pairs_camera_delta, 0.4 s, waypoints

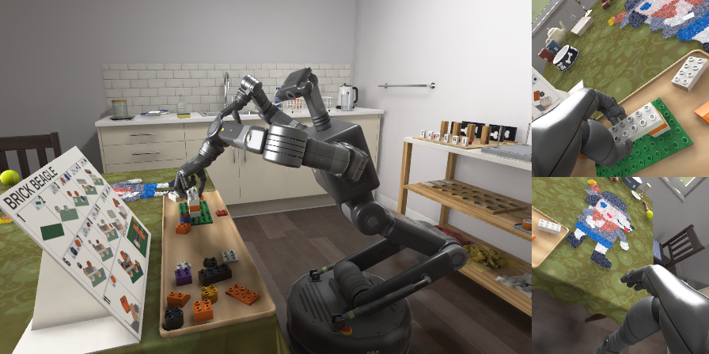R -158 -191 1431, 2 96 27, -99 6 -12, 96, tips 15 -12 123, 21 106 124, 4 106 125, -13 107 122, -28 104 102. L -238 57 1069, 1 96 27, 96 -9 26, 25, tips 15 -25 124, 24 -65 125, 6 -65 123, -10 -43 56, -22 -42 51. Base. Camera 403, -2 -96 -27

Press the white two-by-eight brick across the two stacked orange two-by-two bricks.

R: position x=-2 y=+0 z=+0 rotation rx=+0.1 ry=+0.0 rz=+0.0 | L: position x=+1 y=+0 z=+0 rotation rx=-0.1 ry=+0.4 rz=-1.0 grip=+3 thumb thumb_x=+0 thumb_y=+1 thumb_z=+0 index index_x=+0 index_y=-2 index_z=+0 middle middle_x=+0 middle_y=-2 middle_z=+0 ring ring_x=+0 ring_y=+0 ring_z=+0 little little_x=+0 little_y=+0 little_z=+0 | base forward=+0 left=+0 turn_left=+0.0
